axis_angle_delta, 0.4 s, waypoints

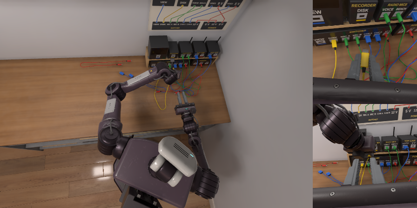R 489 0 260, 83 55 -9, 56 -83 0, 20. L 675 105 173, 71 5 -71, 20 -97 14, 15. Base. Camera 42 93 1149, 34 2 -94, 39 -91 12

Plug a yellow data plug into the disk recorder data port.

right position: 0.0 -0.1 0.0; rotation: -0.53 -0.35 0.77 0.1
left position: 5.2 0.1 -0.5; rotation: 0.39 0.09 0.92 16.6; gripper: 0.0
base: 0.0 0.0 0.0
